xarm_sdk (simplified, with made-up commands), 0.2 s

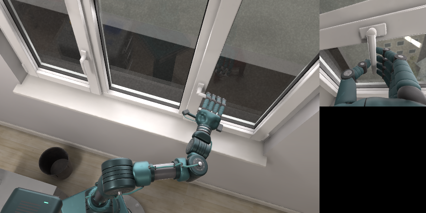R 151 -607 1334, 70 -71 -9, -5 -18 98, 9, tips 0 -13 144, 35 12 146, 12 14 147, -12 15 147, -35 16 147. Camera -259 -84 2418, 39 -24 -89, -42 -90 6
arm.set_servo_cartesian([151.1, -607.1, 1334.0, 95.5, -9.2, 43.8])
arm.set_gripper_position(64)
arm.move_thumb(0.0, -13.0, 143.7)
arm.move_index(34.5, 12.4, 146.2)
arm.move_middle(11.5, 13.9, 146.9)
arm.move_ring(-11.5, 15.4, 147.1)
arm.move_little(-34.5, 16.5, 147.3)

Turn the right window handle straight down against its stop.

arm.set_servo_cartesian([153.8, -605.0, 1318.9, 97.0, -20.0, 43.9])
arm.set_gripper_position(0)
arm.move_thumb(0.0, 6.3, 133.1)
arm.move_index(34.5, 5.1, 143.3)
arm.move_middle(11.5, 3.0, 142.9)
arm.move_ring(-11.5, 4.4, 143.5)
arm.move_little(-34.5, 1.2, 142.1)
